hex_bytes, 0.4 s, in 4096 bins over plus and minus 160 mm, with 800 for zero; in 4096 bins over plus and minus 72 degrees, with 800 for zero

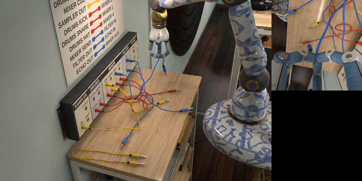R 77 651 1236, 0 100 0, -81 0 59, 0, tips 0 -9 134, 7 4 133, -6 5 133. Base. Camera 896, -3 56 83, 100 5 0

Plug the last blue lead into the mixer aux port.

800800800800800800FFF800800800800800800800800800800800800
